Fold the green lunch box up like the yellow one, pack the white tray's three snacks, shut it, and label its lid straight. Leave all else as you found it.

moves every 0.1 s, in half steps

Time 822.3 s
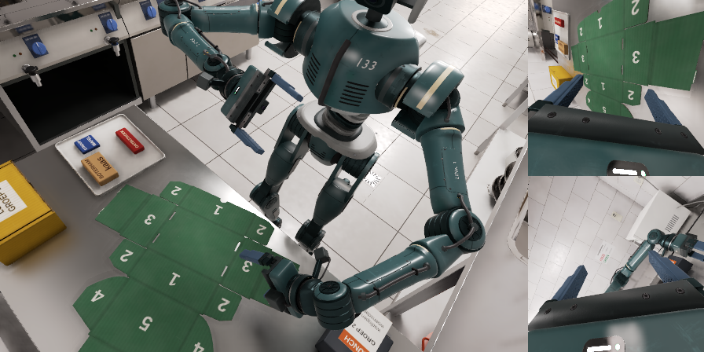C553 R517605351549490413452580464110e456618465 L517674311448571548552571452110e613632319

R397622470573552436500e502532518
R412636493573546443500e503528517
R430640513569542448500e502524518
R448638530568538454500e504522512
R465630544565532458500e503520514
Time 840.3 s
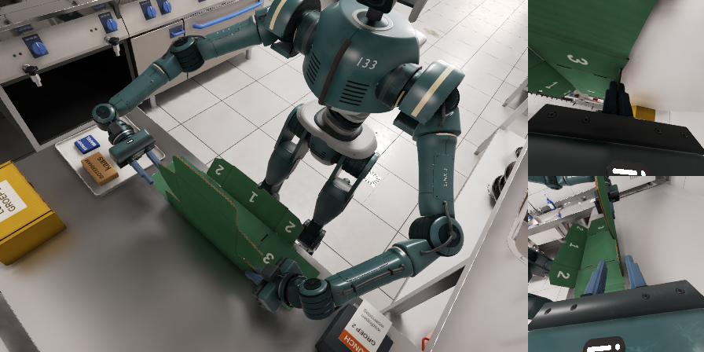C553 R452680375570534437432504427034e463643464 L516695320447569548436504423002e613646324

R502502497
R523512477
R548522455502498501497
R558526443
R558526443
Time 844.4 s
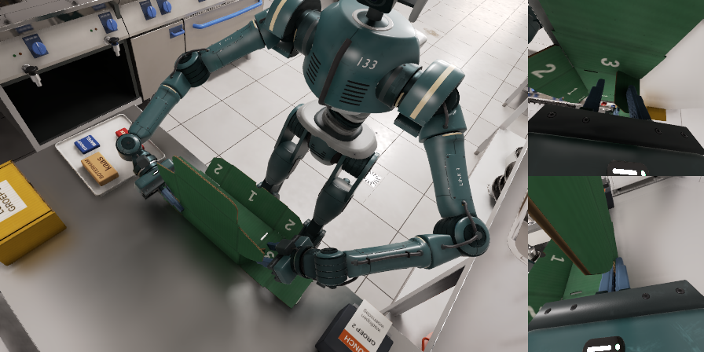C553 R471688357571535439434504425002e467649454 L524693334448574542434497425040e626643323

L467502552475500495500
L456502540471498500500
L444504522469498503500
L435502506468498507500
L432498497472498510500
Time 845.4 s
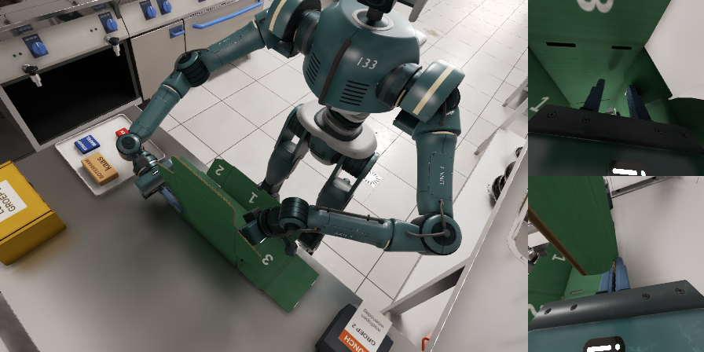C553 R471688357570535438433504426002e467649454 L505693342444582513437467430040e610643323

L541504504517500492500
L562502501524502490500
L567500495528502490500
L562498484531504494500
L552496470531502497500
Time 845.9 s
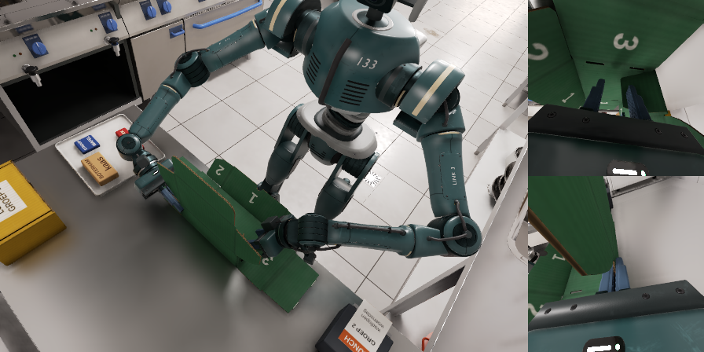C553 R471688357570535438433504426002e467649454 L519693341450581531434488426040e622642322

L559494468524502497488
L575492476513500492500
L594492490490498490478
L605492502456496494500
L599500515440496500500
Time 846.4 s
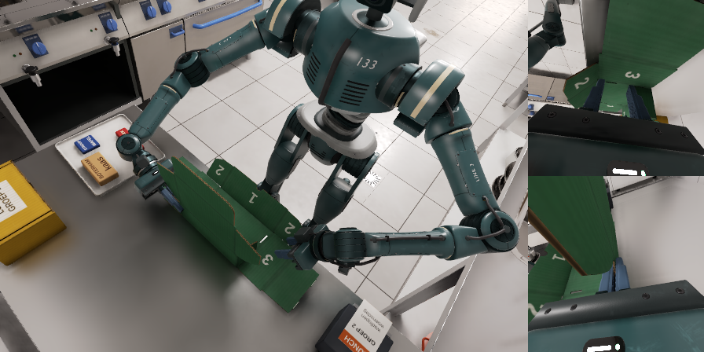C553 R471688357570535438433504426002e467649454 L541691336454584528434489425040e641636324

L577510529444494508500
L561520535452494510500
L549524538457496514500
L535530544465498519500
L522536546470500523500e530534530
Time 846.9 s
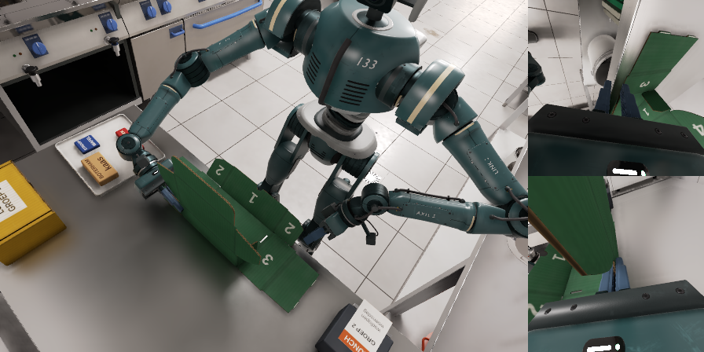C553 R471688357570535438433504426002e467649454 L557696345444582488442451435018e658633331

L494530547475502522500e507562529
L464514546481500516500e478580521
L451492518495500504500
L457474485510500492500
L474476475513502492500
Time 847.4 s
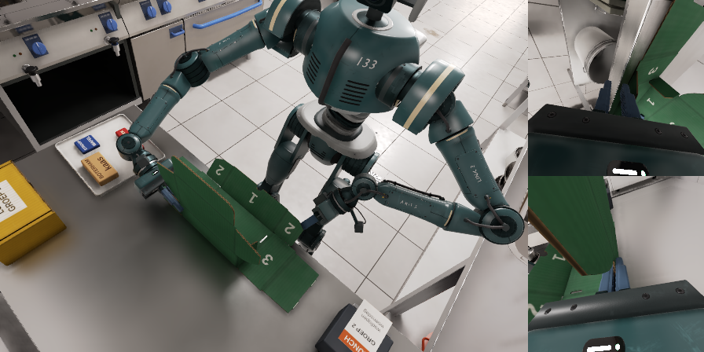C553 R471688357570535438433504426002e467649454 L550698352437575481447440440018e653645333

hold
L499498497
R502500501
L498498499500500500517
L486492493506502499500
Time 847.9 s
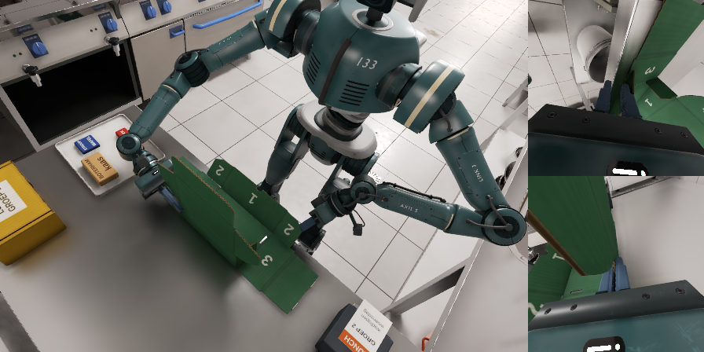C553 R471688357570535438433504426002e467649454 L549696350438577484445443439019e652644332

L467482487511504498532
R503500499498498499500 L453480497513504499500
R503500499 L448484513511504502522
L447490527504504505500
L445492535497502508486
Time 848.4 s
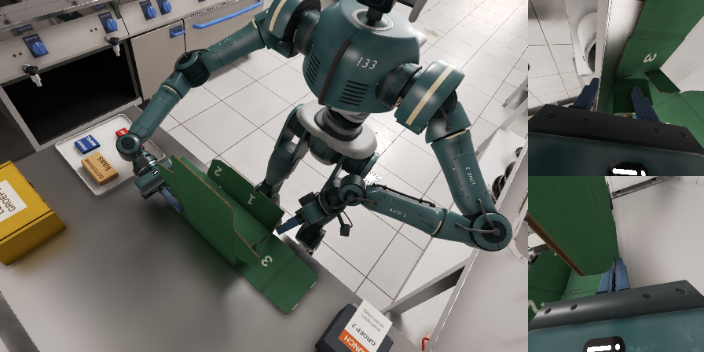C553 R471688357571534438433504426002e467649454 L537692351437577492443448436059e642647329

L451498539
L462502537497500501466
L474504531497500498500
L484504528498498499468
L488506528
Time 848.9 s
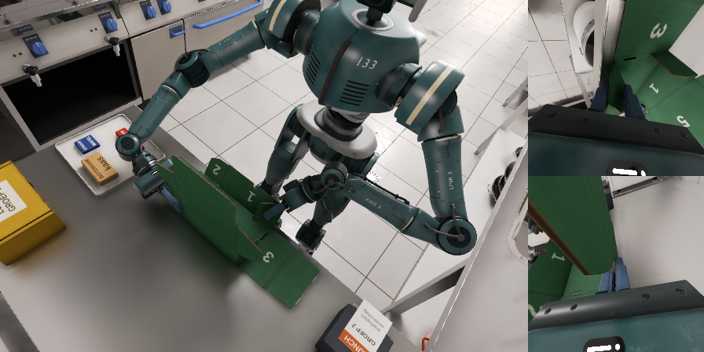C553 R471688357571535438433504425002e467649454 L529693360436576490444445438022e630656331

L488506531500500500500
L492502522
L496500509
hold
L496500502499502502513
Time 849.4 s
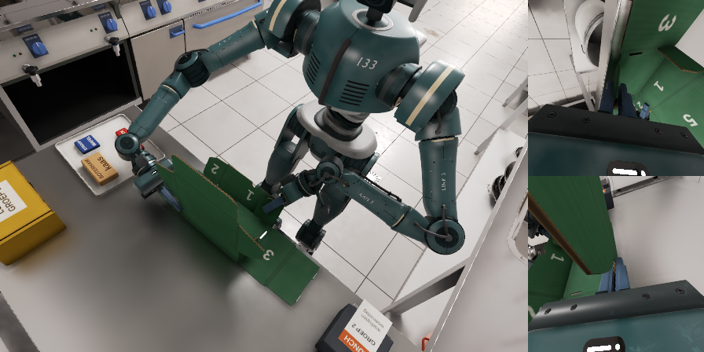C553 R470688357571535439434504425002e467649454 L528693364437577489445446437009e627659332

L498498492
L502496480500502500527
L509496472500502500500
L511494474502502501525
L515496474
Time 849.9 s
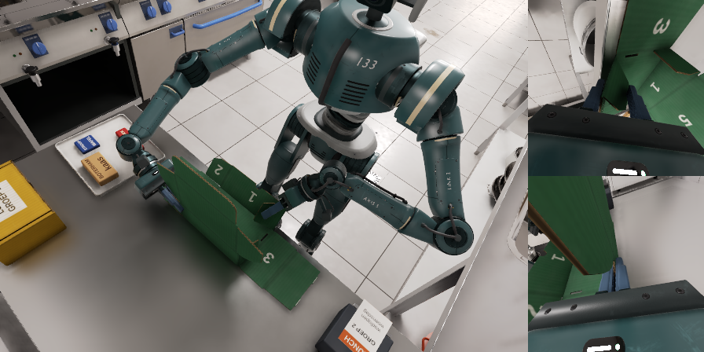C553 R471688357571535439433504426002e467649454 L529692360436576490444445438045e630656331

L521498473502502501512
L531500468503502502500
L543500462504502501500
L544482453504498501500
L537462446507490500494
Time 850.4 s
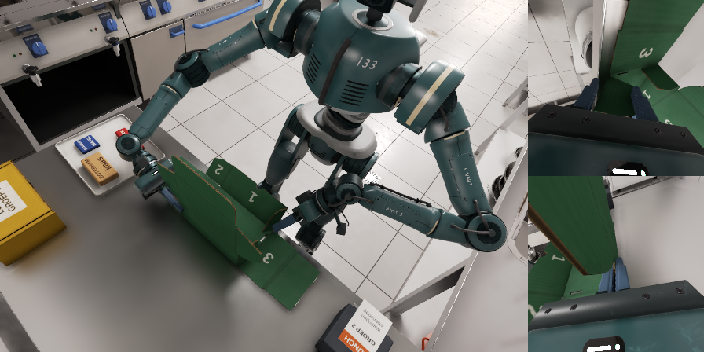C553 R471688357571535438433504426002e467649454 L537691350435576493444447436057e644646329

L520456453514474500500
L504464469523458501492
L494470484530446502500e482506495
L488472492535438502496
L487474494535436502500
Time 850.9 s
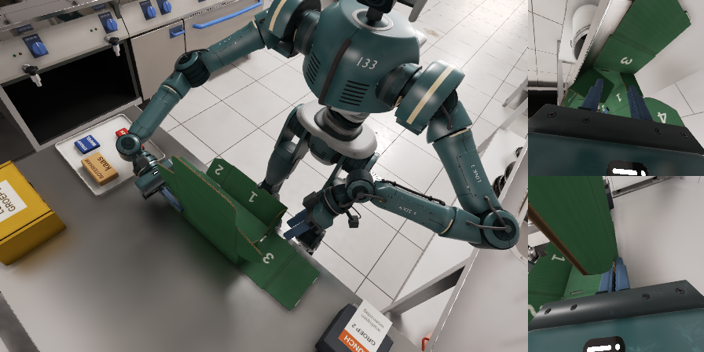C553 R471688357571535438433504426002e467649454 L539681343439578485476464410043e644643328

L487476494535436502496
L484482499532436503500
L478486504528432505500
L470496511522430508500
L467504516516430509495
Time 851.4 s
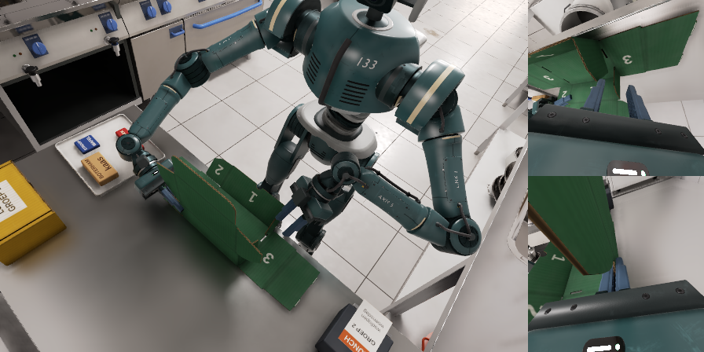C553 R471688357571535438433504426002e467649454 L534677343449582472535490407039e628654329

L465510519512428508500e398552529
L464512521512430508500
L474508516508452506500
hold
L502500501500496500500
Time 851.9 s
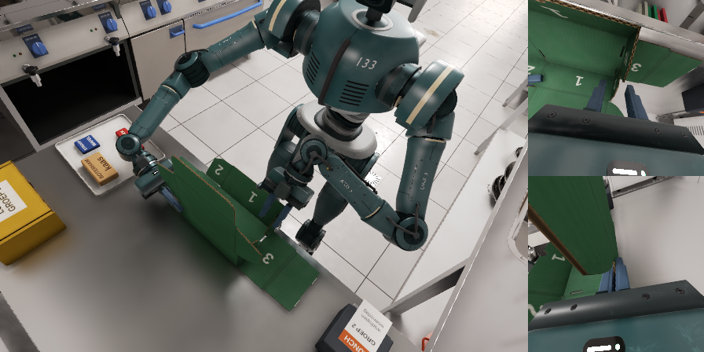C553 R471688357571535438433504426002e467649454 L527679347462582458575500433034e608664336

L503500499
hold
L500502500500502500497
L501528498
L504560498
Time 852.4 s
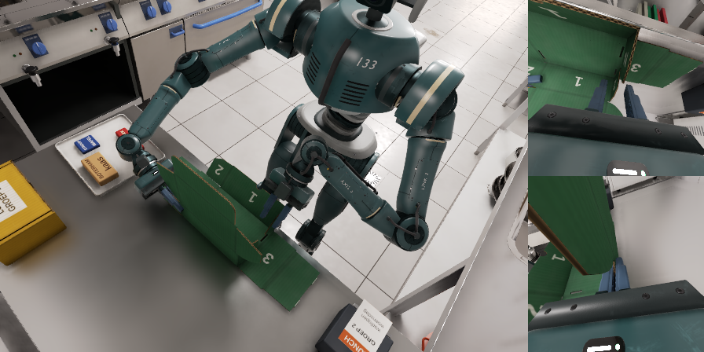C553 R471688357571535438433504426002e467649454 L527681347462582458574500433031e609664336

L504578498
L504578498500500500496
L497556493
L487528484500500500497e501498498
L480506476e491490492
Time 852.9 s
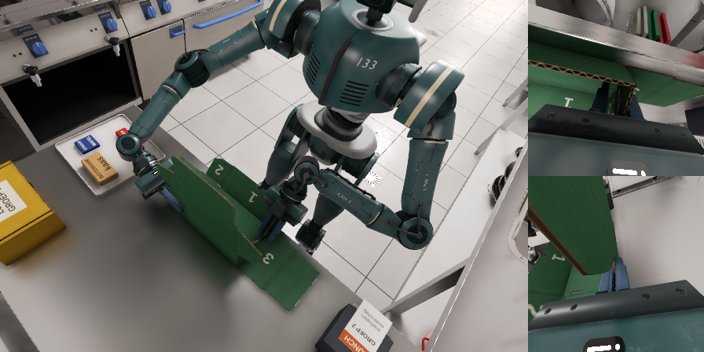C553 R471688357571535438433504426002e467649454 L526697345462582458575500433024e614668339

L476496474500500500497
L475496473
L473500472499500502497
L474504470
L476508471500500500500
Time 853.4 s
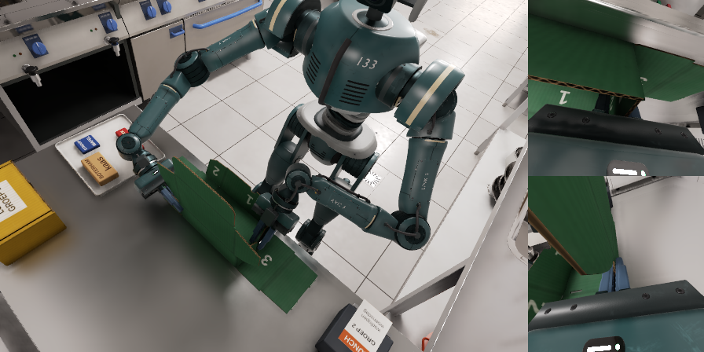C553 R471688357570536438433504426002e467649454 L520696338462582457575500433018e611666337

L483510479
hold
hold
hold
R503498499496500499500 L498506496
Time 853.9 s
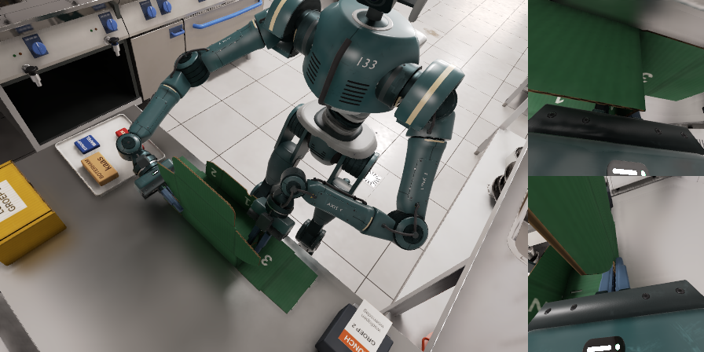C553 R471688357570536438433503426002e467649454 L517697335462582458575500433018e609665337

R502498501494500501500 L496506492499500502482
R502500501 L496506495
hold
L501506498498500499500
hold
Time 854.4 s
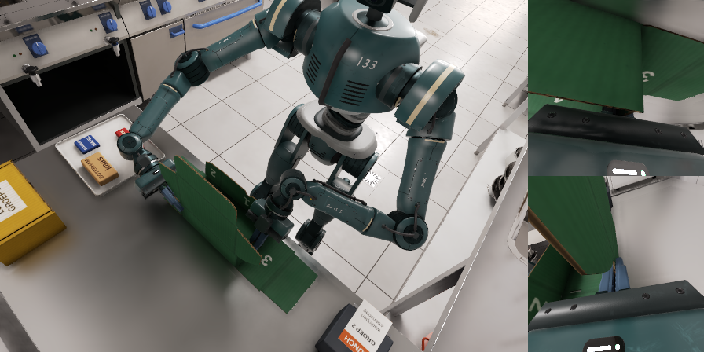C553 R471688357570536438433502426002e467649455 L517697334461582458574501433003e609665337

hold
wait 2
R503498499497498498516
hold
hold
L502506501
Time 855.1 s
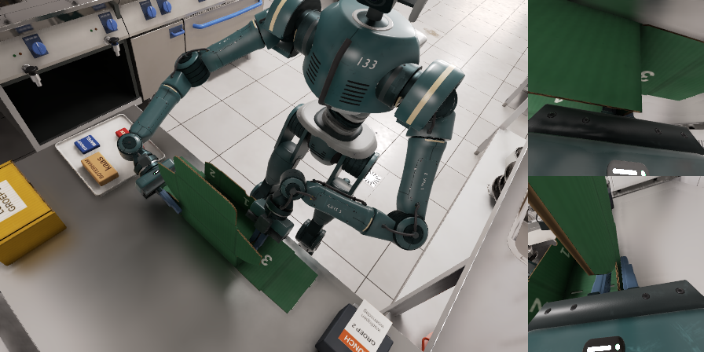C553 R471688357570535438433501425018e467649455 L517697334461582458574501433002e609665337

hold
hold
R487504513507502507500
R465510534519502522500
R446514550528502534500
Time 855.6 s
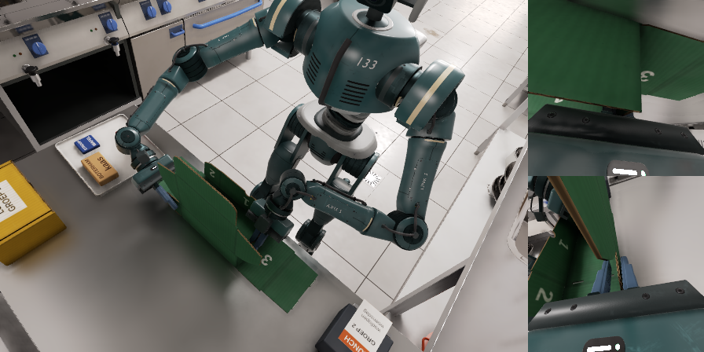C553 R466689362565547441433501426018e465647458 L517697334462582458574501433002e609665337

R442516557530502538500
R464514556524500529510
R504514551515500517500e485472550
R538512543509500511518
R553506532508500510500
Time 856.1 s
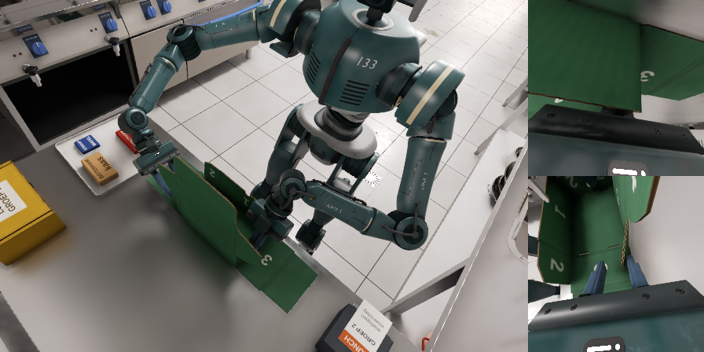C553 R465693375553568449432499427037e460638470 L517697334461582458574501433002e609665337

R562502516510498514503
R565500501511500520500
R562500487507500525500
R554502474502500526500
R543504459498502528500
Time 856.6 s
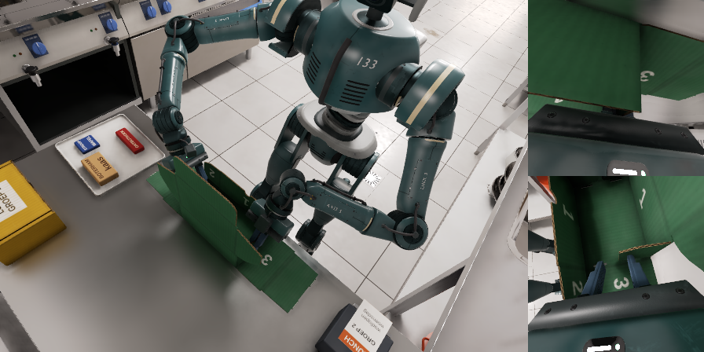C553 R480693372537580453432489427040e459633472 L517697334462582458574501433002e609665337

R526506445492502529500
R513502436490502529500
R505498433486502527500e503492446
R503496446489502519500
R501498474
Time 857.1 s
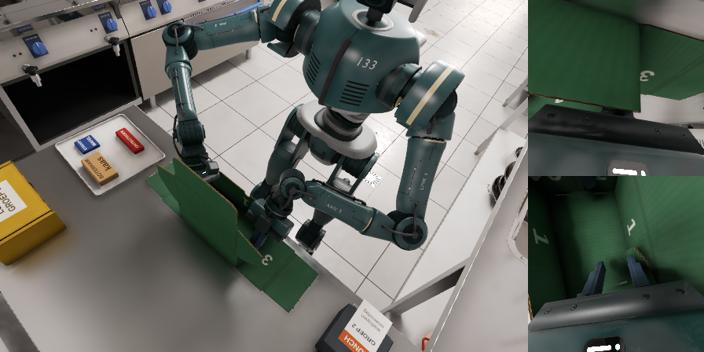C553 R483693358518582446436468430040e459631460 L517697334462582458575500434002e609665337

hold
R497500501
R497500515502500494500
R496502541507498486500
R494504561511498476500
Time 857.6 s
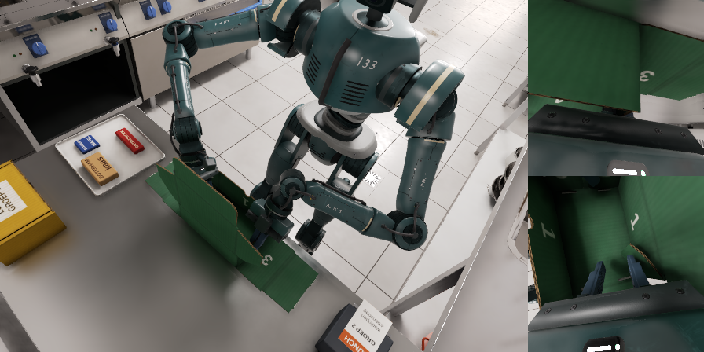C553 R483693363524583449435474429040e459631462 L517697334462582458575500434002e609665337

R489502565512498472500
R479498559510498471500
R466496547506496470500
R461494553506498477488
R467492572509500487500
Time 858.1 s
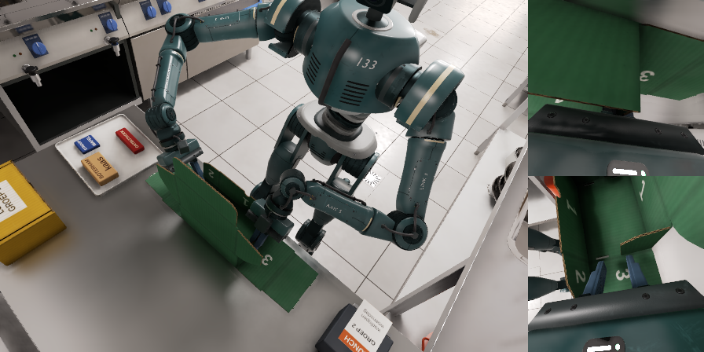C553 R476692379544578455432496427032e459633475 L517697334462582458575500434002e609665337

R479492587508500496481
R483498595
R496500594
R518500587499500502500e517472582
R537502569498500503500
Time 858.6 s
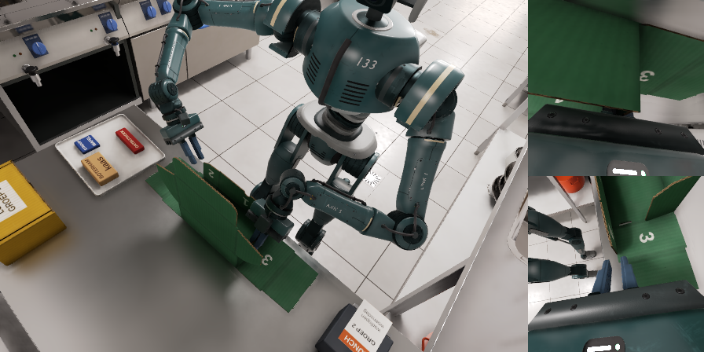C553 R476692403543579457432497427018e461627496 L517697334462582458575500433002e609665337

R549502548
R543504529
R522502510500498500500
hold
hold
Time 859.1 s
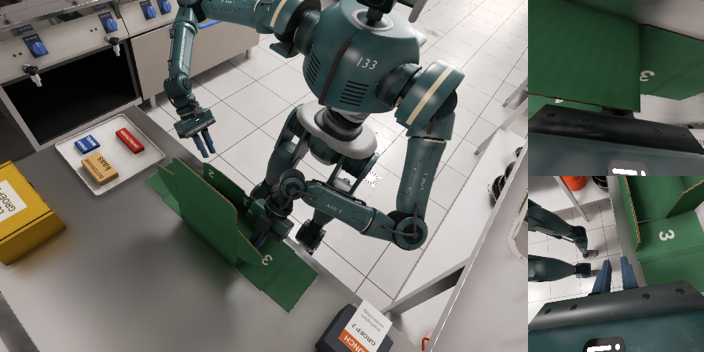C553 R483692408543579457432496426018e464625503 L517697334462582458575500433002e609665337

hold
R519500479
R536500459
R516504448503500499500
R482506449507500497519
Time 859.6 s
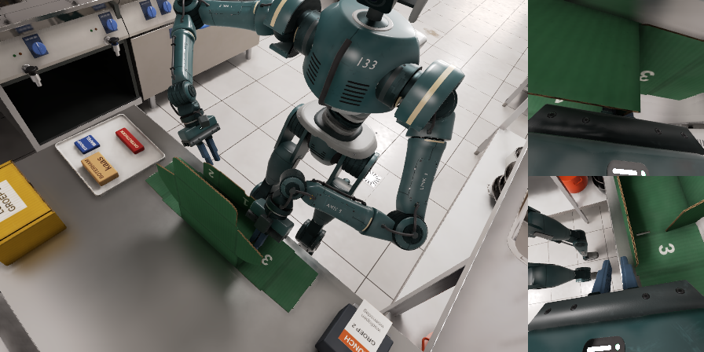C553 R486693400543580458432498426018e462628497 L517697334462582458575500434002e609665337

R473506450509502501500
R484506453509500504531
R504504452507500507500
R520502450505500511519e490498447
R534500451504500512500
